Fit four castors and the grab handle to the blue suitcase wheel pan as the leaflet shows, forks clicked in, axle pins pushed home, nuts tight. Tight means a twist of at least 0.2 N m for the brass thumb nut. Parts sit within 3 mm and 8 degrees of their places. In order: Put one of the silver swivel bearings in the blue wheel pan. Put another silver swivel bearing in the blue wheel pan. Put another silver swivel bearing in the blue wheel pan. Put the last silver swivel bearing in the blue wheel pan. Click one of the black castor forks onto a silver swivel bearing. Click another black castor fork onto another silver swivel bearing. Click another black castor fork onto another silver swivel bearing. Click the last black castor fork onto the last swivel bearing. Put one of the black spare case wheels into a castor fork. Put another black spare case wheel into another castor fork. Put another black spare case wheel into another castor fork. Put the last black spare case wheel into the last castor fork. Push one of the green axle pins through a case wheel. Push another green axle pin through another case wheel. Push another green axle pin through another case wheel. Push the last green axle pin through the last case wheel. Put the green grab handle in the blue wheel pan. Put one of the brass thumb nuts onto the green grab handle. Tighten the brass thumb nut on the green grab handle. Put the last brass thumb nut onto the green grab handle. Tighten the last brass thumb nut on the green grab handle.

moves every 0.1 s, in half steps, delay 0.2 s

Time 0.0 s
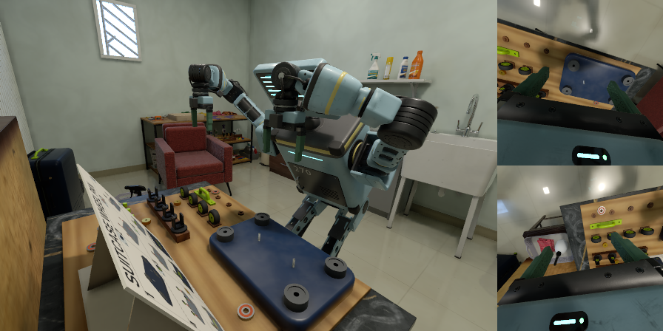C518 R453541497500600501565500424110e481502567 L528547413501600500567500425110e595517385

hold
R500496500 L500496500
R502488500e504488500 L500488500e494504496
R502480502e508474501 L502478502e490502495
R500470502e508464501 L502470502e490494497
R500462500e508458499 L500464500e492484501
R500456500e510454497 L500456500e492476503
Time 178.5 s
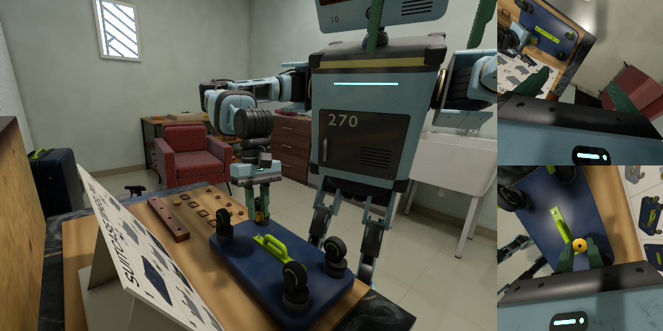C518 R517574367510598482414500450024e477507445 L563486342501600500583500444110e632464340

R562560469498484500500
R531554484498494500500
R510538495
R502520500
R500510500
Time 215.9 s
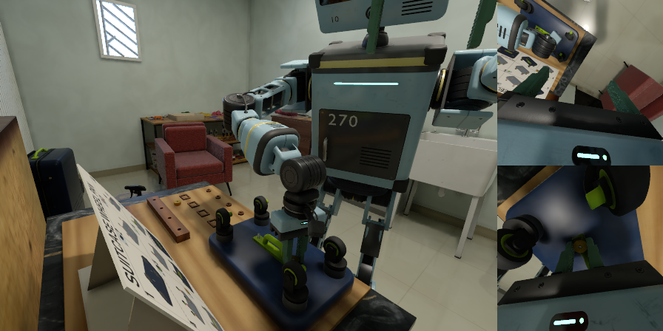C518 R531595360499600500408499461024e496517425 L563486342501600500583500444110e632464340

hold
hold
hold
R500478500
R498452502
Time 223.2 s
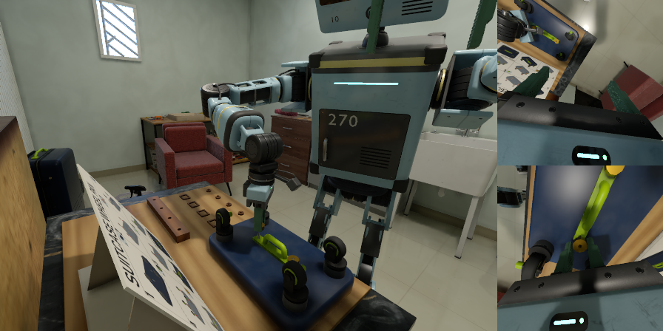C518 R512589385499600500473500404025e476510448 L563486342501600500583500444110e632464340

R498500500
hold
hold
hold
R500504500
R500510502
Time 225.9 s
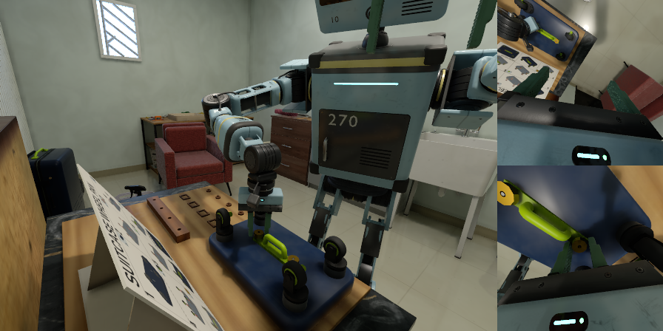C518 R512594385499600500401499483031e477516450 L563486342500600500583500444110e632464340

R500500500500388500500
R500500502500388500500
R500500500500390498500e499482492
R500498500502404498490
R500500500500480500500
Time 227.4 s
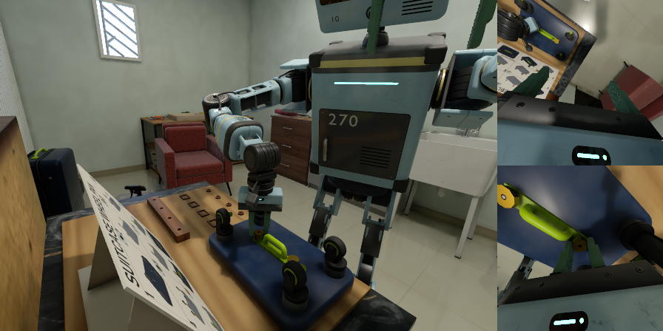C518 R512594385500600501400500501032e477517450 L563486342501600500583500444110e632464340

R500500500500388500500e497482492
R502500500500388500500
R502500500500388500500
R500500500500390500500
R500500500500404500490
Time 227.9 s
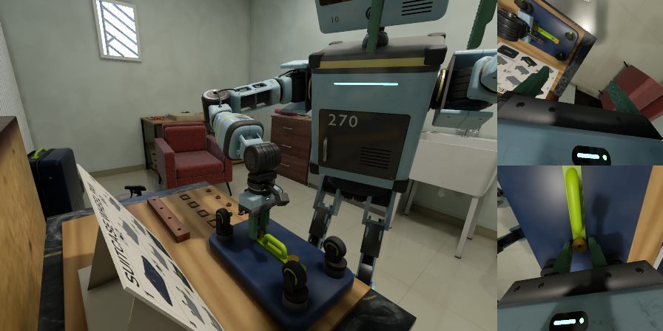C518 R512594385499600501456500410031e476514448 L563486342501600500583500444110e632464340

R500500500500482500500e500492498
R500500500500566500500
R500500500500604500500
R500500500500610500500
R500500500500610500494
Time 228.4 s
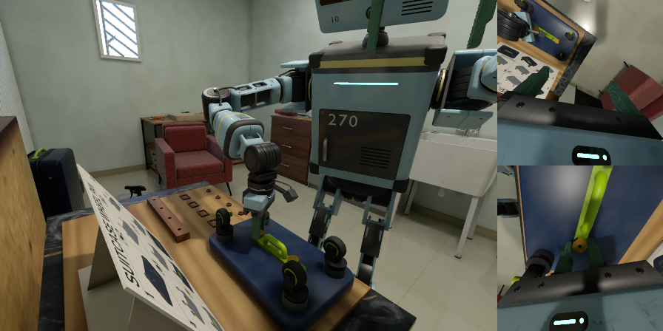C518 R512594385499600501442500418025e476514449 L563486342501600500583500444110e632464340

R498500500500612500500e500510506
R498500500500612500500
R498500500500596502510
R498500498500520502506
R498500500500436500500
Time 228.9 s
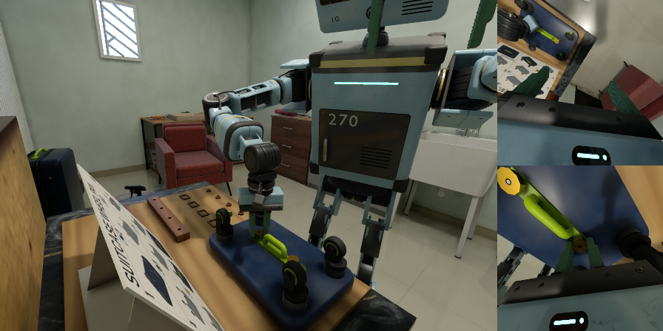C518 R512594385500600501400500504025e477517450 L563486342501600500583500444110e632464340

R500500500500396498500
R500500500500390500500e498482494
R502500500500388500500
R502500500500388500500
R500500500500390498500
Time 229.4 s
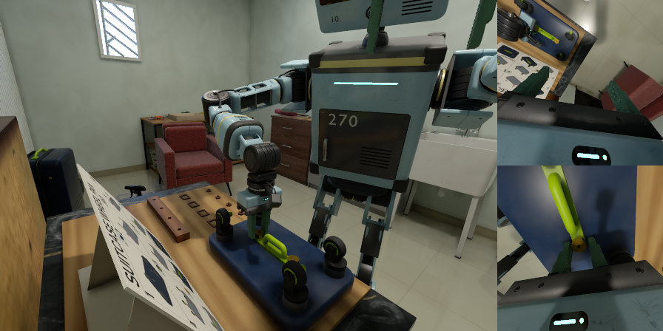C518 R512595385499600501430500428031e477514449 L563486342501600500583500444110e632464340

R500500500500396498500
R500500500500436500500e500488494
R500500500500476500500
hold
hold
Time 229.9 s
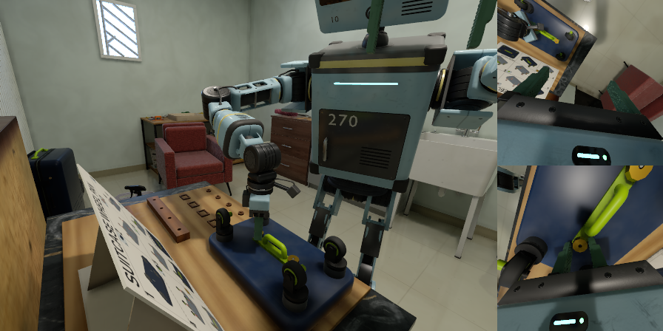C518 R512595385500600501494501400031e476512448 L563486342501600500583500444110e632464340

R500500500500548500490
R500500500500594500500
R500500500500610500500
R500500500500610502500
R500500500500612502493e502508502
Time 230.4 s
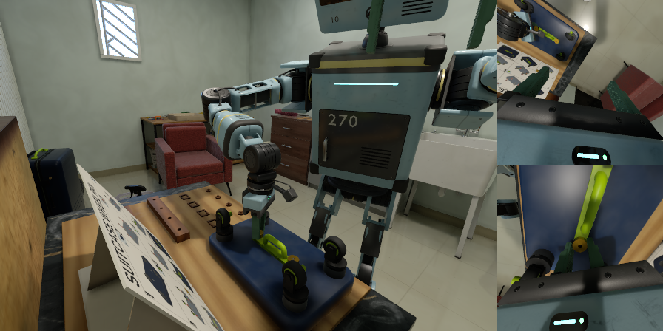C518 R512594385500600500443500418026e476514449 L563486342501600500583500444110e632464340

R500500500500612500504
R498500500500612500500
R498500498500596500510
R498500498500518500505
R500500502500434500500
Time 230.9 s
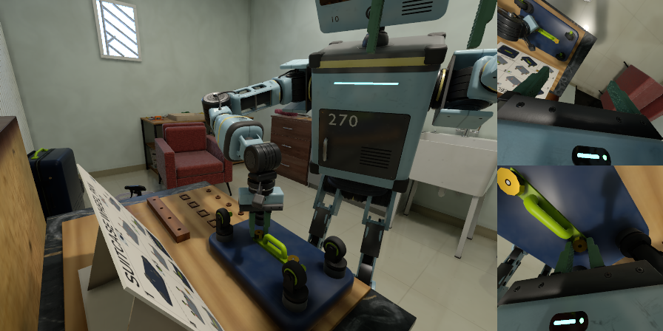C518 R512594385500600501400500506033e477517450 L563486342501600500583500444110e632464340

R502500502500396500500e497482492
R502500500500388500500
R500500498500388500500
R500500500500390500500
R500500500500390500500
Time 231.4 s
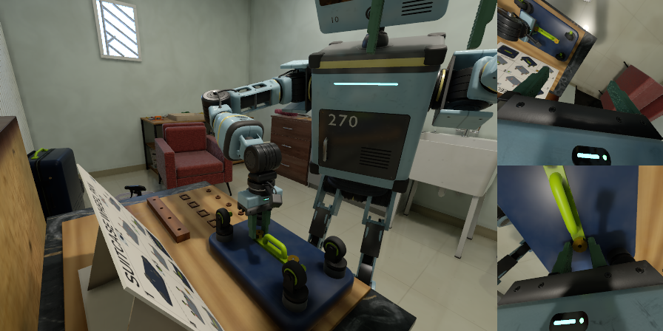C518 R512594385499600501438500422031e476514449 L563486342501600500583500444110e632464340

R500500500500402498490e500484494
R500500500500482500500
R500500500500566500500
R502500500500604500500
R498500500500610500500
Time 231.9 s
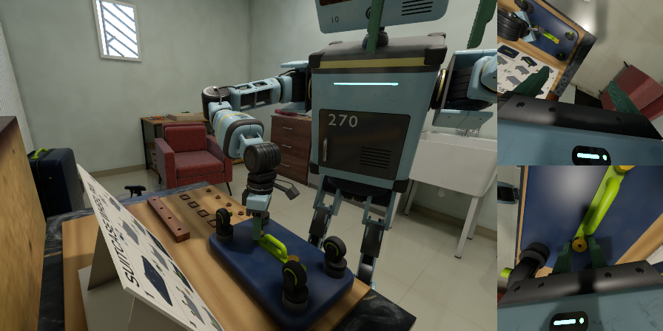C518 R512595385500600501460500408031e476513448 L563486342501600500583500444110e632464340

R498500500500612500500
R498500500500612500500e500510504
R498500500500612500500
R498500500500596500505
R498500500500518500500
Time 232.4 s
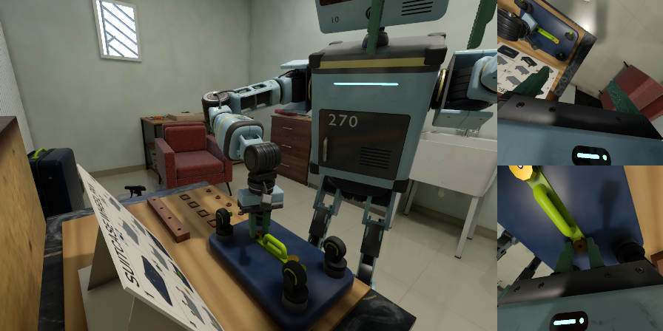C518 R512594385500600500400500497026e476516450 L563486342501600500583500444110e632464340

R500502500500434500500
R502502500500396500500
R502500500500388500500e499480490
R500498500500390500500
R500500500500388500500
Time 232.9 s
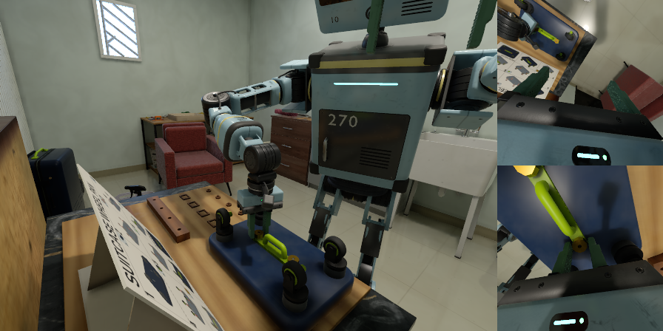C518 R512595385500600500417500445031e476515449 L563486342501600500583500444110e632464340

R500500500500388500500
R500500500500404500490
R500500500500482500500
R500500500502566500500e502504500
R500500500500604500500
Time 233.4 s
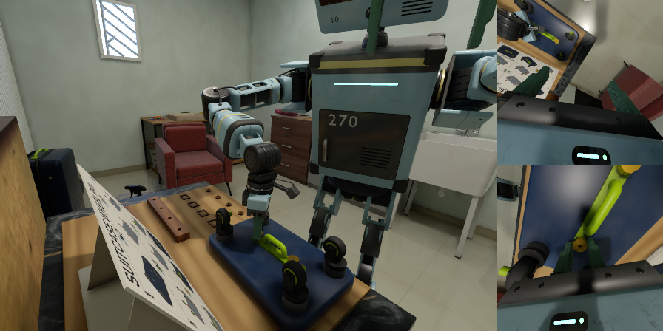C518 R512595385499600500478500402026e476513448 L563486342501600500583500444110e632464340

R500500500500612500493
R500500500500612500504
R500500500500612500500
R500500498500610500500e500510504
R498500498500596500510
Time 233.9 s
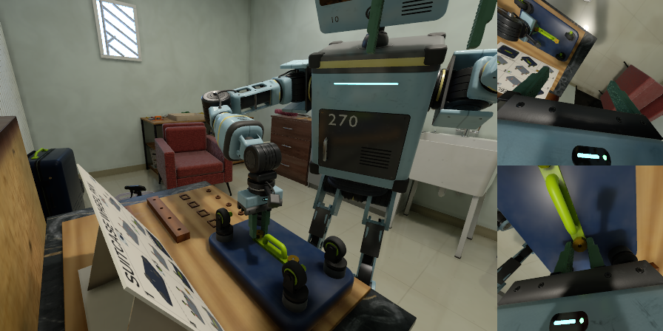C518 R512595385500600501405500468026e477516450 L563486342501600500583500444110e632464340

R498500498500520500505
R500502502500436500500
R502500500500396500500
R502500500500388500500e499480492
R500500500500388500500
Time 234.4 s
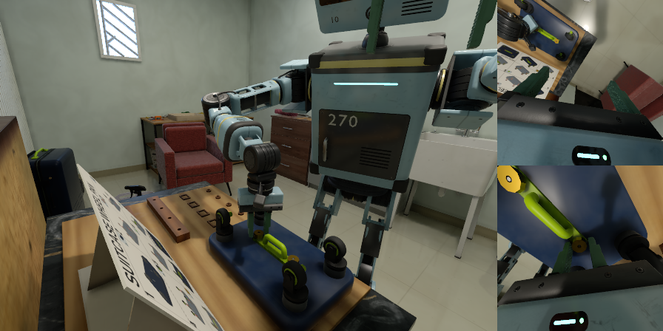C518 R512595385500600501407500463031e476516450 L563486342501600500583500444110e632464340

R500500500500388500500
R500500500500388498500
R500500500500396500500
R500500500500436500500
R502500500500478500500
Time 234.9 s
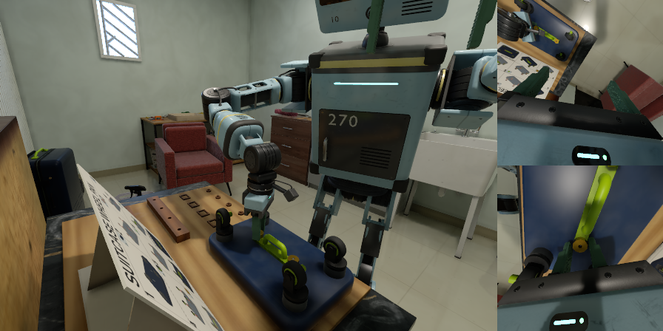C518 R512595385499600500484500401031e476512448 L563486342501600500583500444110e632464340

hold
R500500500
R500500500500508500490
R500500500500546500500e500500500
R498500500500588500500
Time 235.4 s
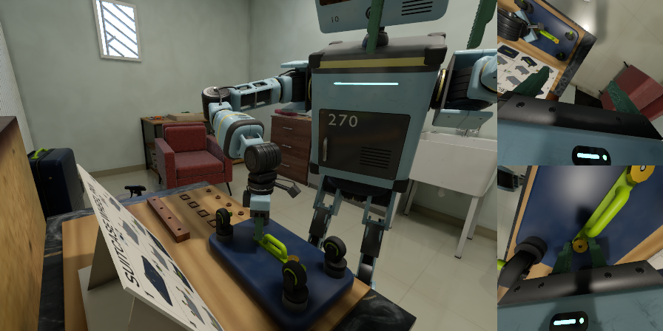C518 R512595385499600500487500401026e476512448 L563486342501600500583500444110e632464340

R498500500500608500500
R498500500500612500500
R498500500500612500495
R498500500500612500500e500508504
R498500500500610500500
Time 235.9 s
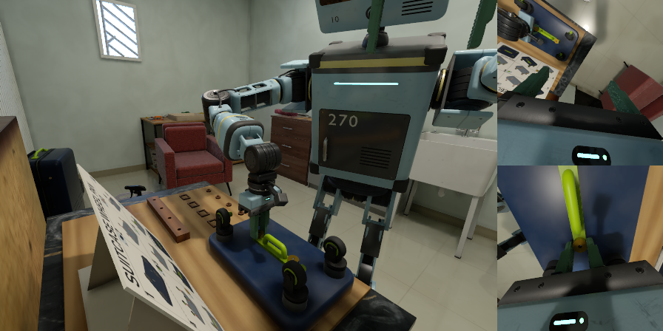C518 R512595385500600500409500458024e476516449 L563486342501600500583500444110e632464340

R498500500500596500510
R498500500500520500507
R500500500500436500500
R502500500500396500500
R502500500500388500500e499482492
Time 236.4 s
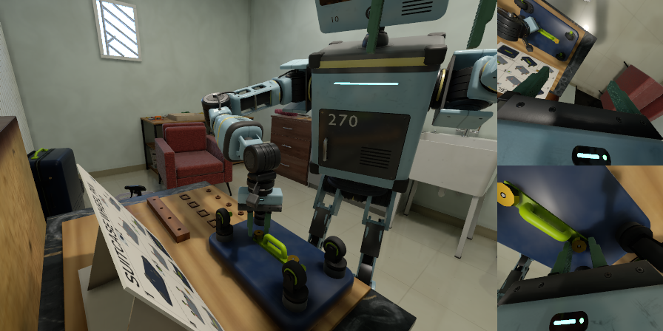C518 R512595385500600500404500473031e477517450 L563486342501600500583500444110e632464340

R500500500500388500500
R500500500500388500500
R500502500502388500500
R500500500502404500490
R500500500500482500500
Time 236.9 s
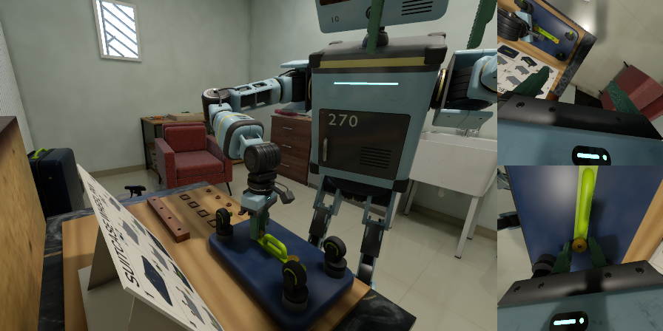C518 R512595385499600501465500406031e477513448 L563486342501600500583500444110e632464340

R500500500500564500500e498502502
R500500500500604500500
R500500500500612500493
R500500500498612500504
R500498498498612500500
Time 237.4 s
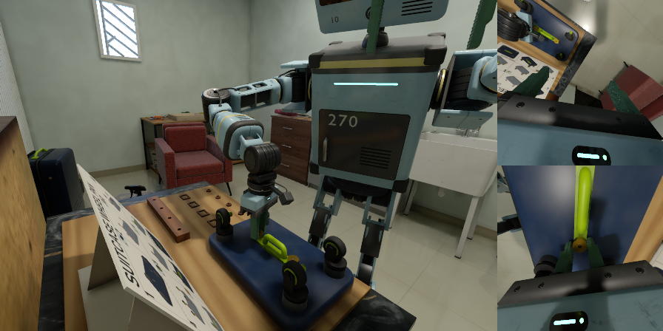C518 R512595385500600501427500432026e476514449 L563486342501600500583500444110e632464340

R498498498500612500500e502508504
R498498498500596502510
R498498498500520502505
R502504502500436500500
R500500500500396498500
